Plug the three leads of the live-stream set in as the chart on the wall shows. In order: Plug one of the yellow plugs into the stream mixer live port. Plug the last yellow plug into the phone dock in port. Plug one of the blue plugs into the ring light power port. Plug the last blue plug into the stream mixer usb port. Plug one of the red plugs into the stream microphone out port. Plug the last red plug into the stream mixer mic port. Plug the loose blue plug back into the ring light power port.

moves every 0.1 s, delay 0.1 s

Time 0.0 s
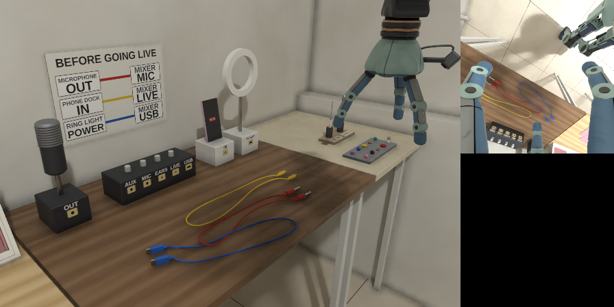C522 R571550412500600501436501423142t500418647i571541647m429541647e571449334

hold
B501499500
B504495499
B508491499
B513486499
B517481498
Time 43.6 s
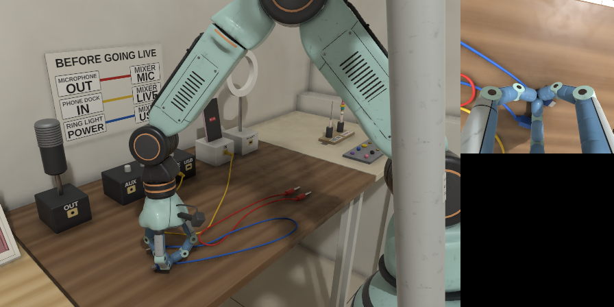C522 R469620402506599488409500458005t500490632i510505633m491505633e525496405

R499502501504500502500t500498500i499501499m496503503
R499502502504500502500t500496500i502503499m493504503
R499502503503500501500t500499500i500502499m494503503
R499502504t500493500i506505498m488507502
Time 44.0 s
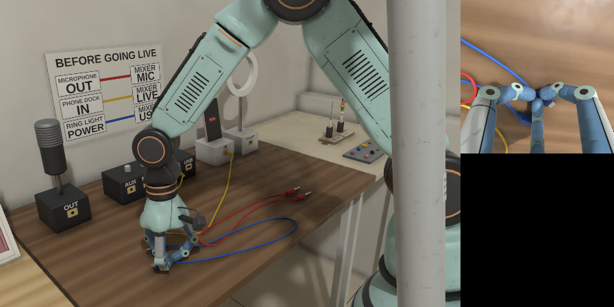C522 R469620402503600494409500459009t500487632i512506633m490506632e526495404

R499502504m488506502
R499502503499500500500t500495500i505503499m489506502
Ri501500501m495502501
Rm503498499
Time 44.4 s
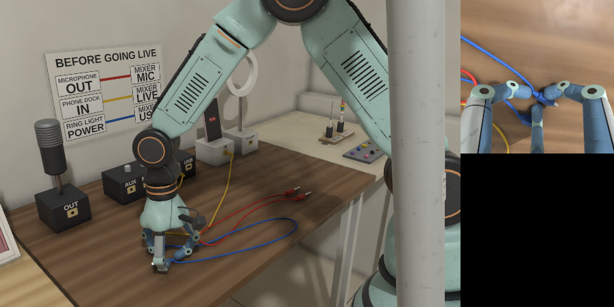C522 R469621404503600494409500459026t500482632i517510632m478512634e525495404

Rm505497499
Rm505497499
R500500501497501498500
R499501502493504497500
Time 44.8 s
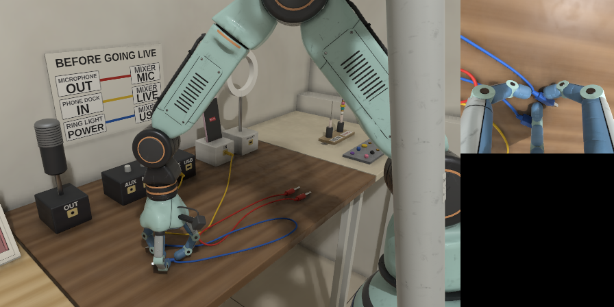C522 R469621404504600492409500459021t500481632i516510632m483509633e525496405

R499501501493504497500
R501501498495502498500
hold
R501501499
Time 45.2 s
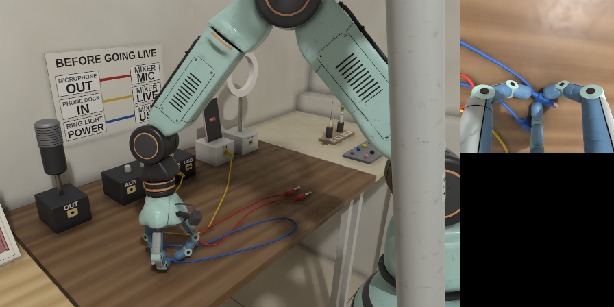C522 R469621403506599484407500463021t500481632i516509632m484509633e524497406

R500500500499496499500
R500500501498491499500
R500500501498491499500
hold
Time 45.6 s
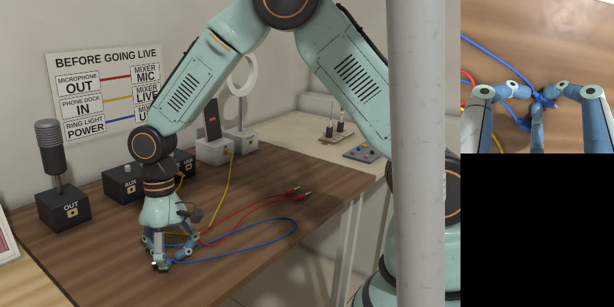C522 R469621404509598483411500454021t500481632i516509632m484509633e523498407

R500500500500499500500
hold
hold
R500500500498502499500
R500500500494506498500
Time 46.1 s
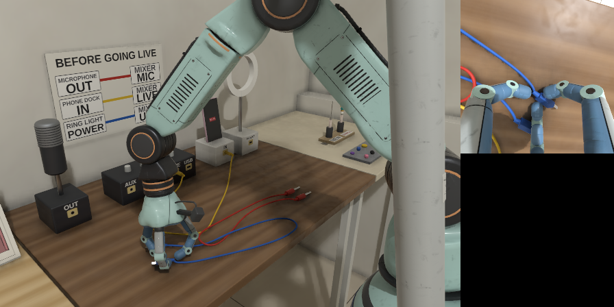C522 R469621403509598483411500454021t500481632i516509632m484509633e523498407

R500500501491509497500
R501499502491509496500
R500499501491509496500
R501500501491509496500
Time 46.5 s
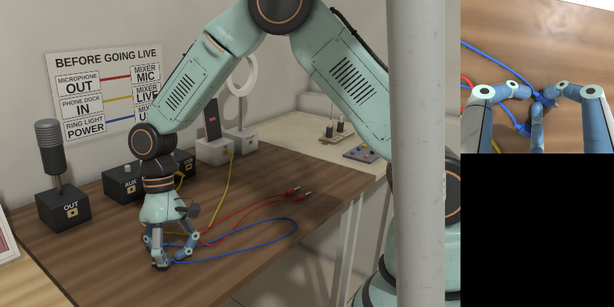C522 R469621404511595469406500465021t500481632i516509632m484509633e521501411

R501500501493507498500
hold
R500501500m499500500
Ri499499500m500499500
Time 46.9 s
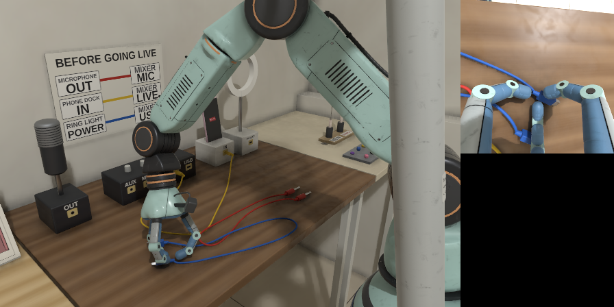C522 R469620403511592461404500473020t500481632i516509632m485509632e521502413

Rt500504500i496497500m503497500
Rt500505500
Rt500502500i499500500m500499500
Rt500500499i497499497m502499498
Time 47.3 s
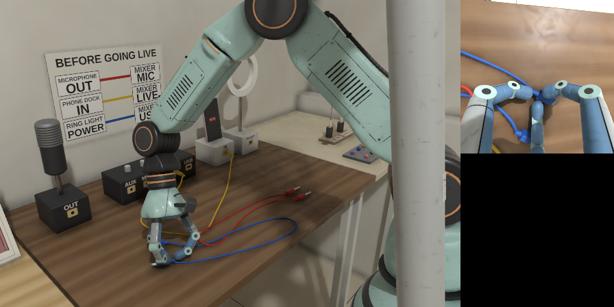C522 R469620403510592461404499473016t500485633i515508634m486508633e521502413

Rt500499499
hold
hold
hold
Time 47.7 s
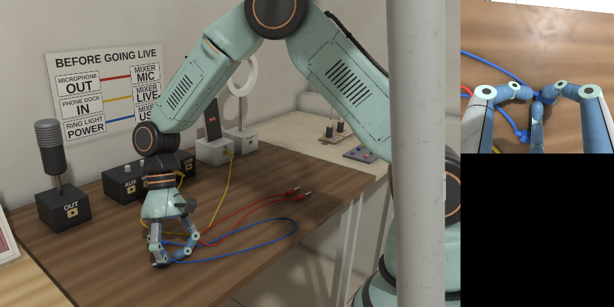C522 R469621403511592461404499473017t500484632i516507632m486508632e521502413

hold
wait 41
R501501499504500500500
R501502498512500502500
R501503496517500504500
